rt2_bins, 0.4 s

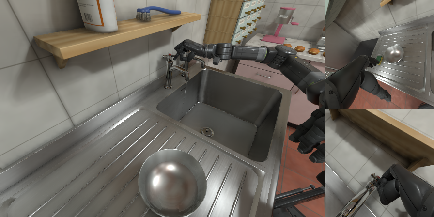R 547 -624 1069, 70 -31 -65, 62 -19 76, 0, tips 21 44 80, 18 45 123, 6 44 74, -10 40 66, -22 39 60. L 436 -22 1185, 0 0 -100, -100 0 0, 96, tips 15 12 123, 21 -106 124, 4 -106 125, -13 -107 122, -28 -104 102. Camera 709 82 1347, -11 -76 -65, -99 13 2

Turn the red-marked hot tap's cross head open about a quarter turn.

0 135 116 128 128 128 130 255 128 128 128 128 129 128 128 128 128 128 128 128 128 128 128 128 128 128 128 128 128 0 128 128 128 128 128 128 128 128 128 128 128 128 128 128 128
